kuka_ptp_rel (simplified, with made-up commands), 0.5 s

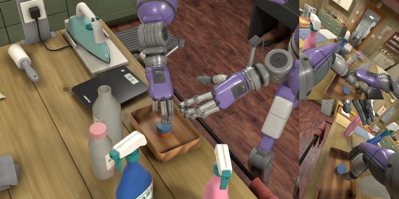R joints 116 72 -116 100 105 -35 -26, 487 -297 97, 0 0 -100, 72 69 0, 60, tips 15 9 124, 24 84 125, 6 84 125, -10 40 66. L joints 89 15 -86 107 8 -54 144, 499 -203 223, 16 -89 -42, -98 -17 0, 96, tips 15 12 123, 21 -106 124, 4 -106 125, -12 -107 122. Torso joints 480. Camera 1203 179 917, -60 -44 -67, -58 81 -2

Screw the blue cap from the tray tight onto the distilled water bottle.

R: PTP_REL {A1 -4.31, A2 -3.17, A3 -3.74, A4 -4.04, A5 4.59, A6 7.31, A7 -6.88}
R: GRIP(45.0)
R: SET_thumb({thumb_x 0.5, thumb_y 13.2, thumb_z -1.0})
R: SET_index({index_x -0.3, index_y -7.8, index_z -0.5})
R: SET_middle({middle_x 0.0, middle_y -7.6, middle_z -1.0})
R: SET_ring({ring_x 0.0, ring_y -0.5, ring_z -1.3})
L: PTP_REL {A1 0.50, A2 0.01, A3 0.21, A4 0.41, A5 0.30, A6 -0.44, A7 -0.17}
SET_torso({t1 -2.2})
